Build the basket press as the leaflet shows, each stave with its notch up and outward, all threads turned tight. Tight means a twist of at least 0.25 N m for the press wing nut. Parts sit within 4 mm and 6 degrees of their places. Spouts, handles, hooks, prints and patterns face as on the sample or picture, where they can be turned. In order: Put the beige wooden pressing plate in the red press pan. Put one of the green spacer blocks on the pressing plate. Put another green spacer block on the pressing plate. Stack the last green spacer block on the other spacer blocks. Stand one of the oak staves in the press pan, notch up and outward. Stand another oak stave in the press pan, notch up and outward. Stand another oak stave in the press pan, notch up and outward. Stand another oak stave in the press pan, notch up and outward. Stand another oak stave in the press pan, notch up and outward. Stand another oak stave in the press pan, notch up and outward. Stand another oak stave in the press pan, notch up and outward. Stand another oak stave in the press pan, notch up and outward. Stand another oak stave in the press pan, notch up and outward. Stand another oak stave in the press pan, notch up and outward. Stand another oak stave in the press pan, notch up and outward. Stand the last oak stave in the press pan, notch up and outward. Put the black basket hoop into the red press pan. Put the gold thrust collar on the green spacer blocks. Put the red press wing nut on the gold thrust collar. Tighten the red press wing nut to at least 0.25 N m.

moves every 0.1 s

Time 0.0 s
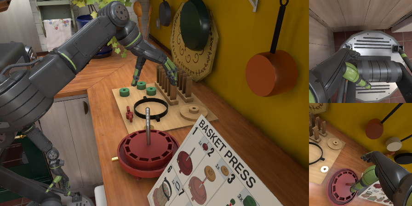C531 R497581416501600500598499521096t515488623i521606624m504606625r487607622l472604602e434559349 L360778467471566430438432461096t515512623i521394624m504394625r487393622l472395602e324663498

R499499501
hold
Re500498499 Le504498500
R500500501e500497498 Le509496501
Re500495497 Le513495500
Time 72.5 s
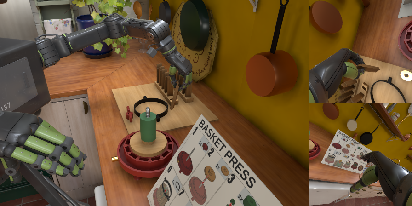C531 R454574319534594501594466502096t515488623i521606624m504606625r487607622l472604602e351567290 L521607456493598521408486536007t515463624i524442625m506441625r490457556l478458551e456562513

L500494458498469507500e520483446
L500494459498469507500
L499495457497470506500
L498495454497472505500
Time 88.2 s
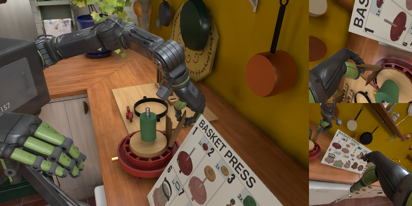C531 R454574319534594501594466502096t515488623i521606624m504606625r487607622l472604602e351567290 L520607400479591534406471518007t515464624i523442625m507442625r490457556l478458551e462554451

L499499503
L499499504
L500499504e499498499
hold
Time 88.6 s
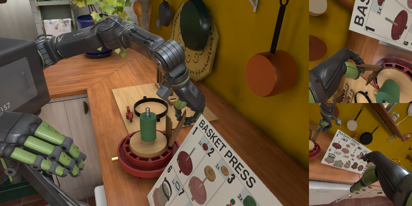C531 R454574319534594501594466502096t515488623i521606624m504606625r487607622l472604602e351567290 L520607400478592534406471518007t515464624i523442625m507442625r490457556l478458551e463553452

hold
hold
L498499501
L497501502498499499500
L496502503497498498500
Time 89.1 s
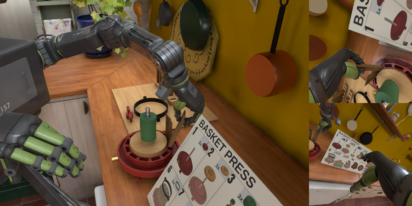C531 R454574319534594501594466502096t515488623i521606624m504606625r487607622l472604602e351567290 L519607400479592532405472518007t515464624i523442625m507442625r490457556l478458551e463553453

L496503504497498498500
L496503503
L498502502
L500501502502500500500
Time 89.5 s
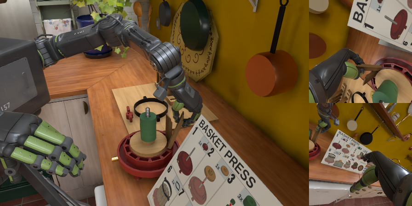C531 R454574319534594501594466502096t515488623i521606624m504606625r487607622l472604602e351567290 L518609401480593531405474517007t515464624i523442625m507442625r490457556l478458551e463552456

L500500502504501500500
L499500499505502499500
L498500497505502498500
L497500495506502498500
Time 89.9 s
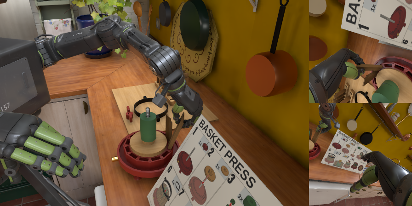C531 R454574319534594501594466502096t515488623i521606624m504606625r487607622l472604602e351567290 L519609400482591538405474517007t515464624i523442625m507442625r490457556l478458551e462553452

L497500495506502499500
L498500496505502499500
L501500498502501498500
L501499500500500497500
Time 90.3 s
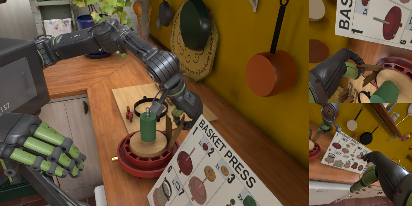C531 R454574319534594501594466502096t515488623i521606624m504606625r487607622l472604602e351566290 L519609398485589544405475517007t515464624i523442625m507442625r490457556l478458551e461554446

L497498502499500495500
L493498503499500493500
L492498503498500493500
L492499502498500494500
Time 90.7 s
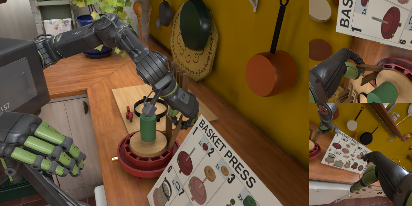C531 R454574319534594501594466502096t515488623i521606624m504606625r487607622l472604602e351566290 L517609398492590543403483518007t514464624i523442625m507441625r490457556l478458551e461551450

L493499502498500494500
L493499503498500494500
L492500503498500494500
L493500503499500494500
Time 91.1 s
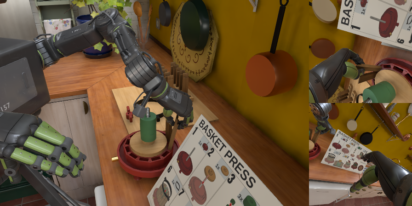C531 R454574319534594501594466502096t515488623i521606624m504606625r487607622l472604602e351566290 L515609398500591541402492518007t514464624i523442625m507441625r490457556l478458551e461548454

L493501503499500495500e501500504
L493501502499500495500e502502504
L494501502499500495500
L494501503499500495500
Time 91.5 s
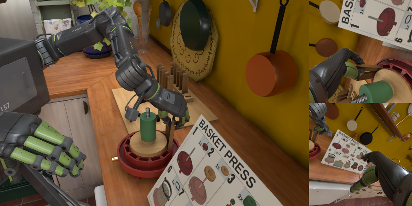C531 R454573319534594501594466502096t515488623i521606624m504606625r487607622l472604602e351566290 L512610399508591540402501518007t514464624i523442625m507442625r490457556l478458551e461547456

L493502503499500495500
L494503502
L496503502499500498500
L498504502e503507502
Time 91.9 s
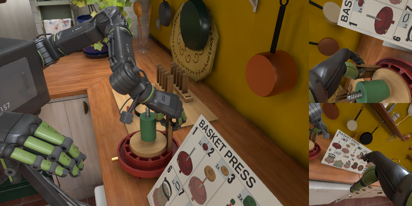C531 R454574319534594501594466502096t515488623i521606624m504606625r487607622l472604602e351566290 L510612399513591539402506518007t514464624i523442625m507442625r490457556l478458551e461547457

L498505502e504510501
L499505502500500500500e504510500
L500504502
L499504501
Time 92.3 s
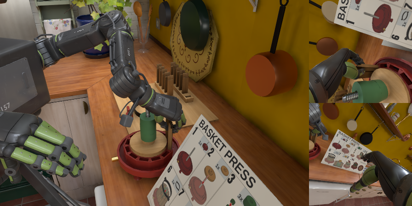C531 R454574319534594501594466502096t515488623i521606624m504606625r487607622l472604602e351566290 L510614399513591539402506518007t514464624i523442625m507442625r490457556l478458551e463550458

L499504501
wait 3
Lt502487496i499507498m499507497
Lt501496499i500502499m500502499
Lt500501500i500499500m500499500
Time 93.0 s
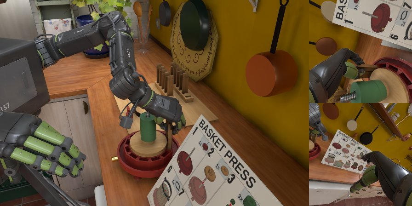C531 R454574319534594501594466502096t515488623i521606624m504606625r487607622l472604602e351567290 L510615399513591539402507518008t515465624i523442625m507441625r490457556l478458551e463551458

Lt500503500i500497500m500497500
Lt500505500i500495500m500495500
Lt500506500i500494500m500494500r500500503l500501504
Lt500504500i500496500m500497500r500501503l500501503
